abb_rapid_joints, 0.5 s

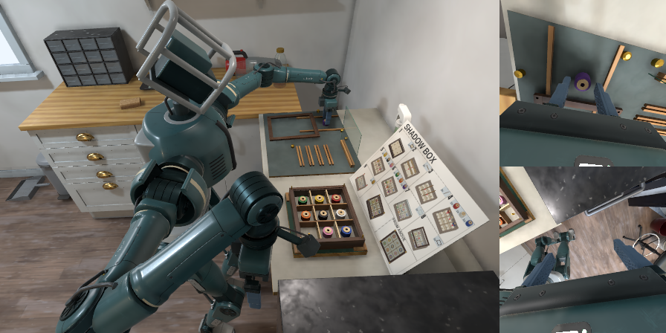R joints 169 79 -133 116 -62 115 -142, 299 -380 309, 0 1 -100, 0 -100 -1, 110. L joints 80 69 -86 59 -90 83 1, 471 580 43, 0 -1 -100, 20 -98 1, 45. Torso joints 434. Base. Camera 355 -660 834, -16 73 -67, 98 17 -5
T_ROB_R: MoveAbsJ [168.8,78.8,-133.0,115.7,-62.0,115.4,-142.2], vmax, fine, tool0;
T_ROB_R: g_MoveTo 110.0;
T_ROB_L: MoveAbsJ [79.6,68.6,-85.8,58.6,-89.9,83.2,1.2], vmax, fine, tool0;
T_ROB_L: g_MoveTo 45.2;
Set_torso [433.7];
Set_base [0.0,0.0,0.0];

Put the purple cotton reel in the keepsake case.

T_ROB_L: MoveAbsJ [78.2,68.2,-86.0,58.0,-89.5,81.6,1.1], vmax, fine, tool0;
Set_base [-0.2,0.1,0.0];
